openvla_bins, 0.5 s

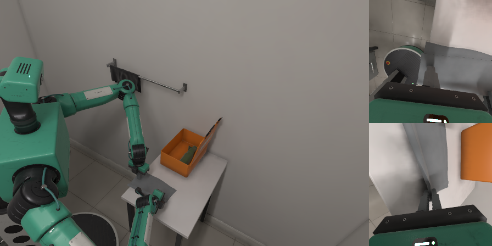R -120 410 1155, 25 25 94, 42 -90 13, 8. L -262 312 1254, -11 79 60, 87 37 -32, 0. Base. Camera 1063, 10 -79 -61

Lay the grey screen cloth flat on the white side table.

128 128 128 128 128 128 17 133 133 129 130 128 129 0 128 128 128
